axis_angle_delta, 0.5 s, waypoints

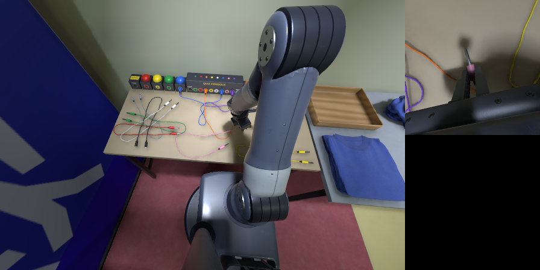R 429 -13 66, 16 -30 -94, -91 -42 -1, 12. Base. Head 5 62. Camera 5 159 729, 47 4 -88, 9 -100 0

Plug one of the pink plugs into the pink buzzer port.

position: 9.5 -15.2 0.2; rotation: -0.02 0.00 1.00 34.0; gripper: 0.0
base: 0.0 0.0 0.0
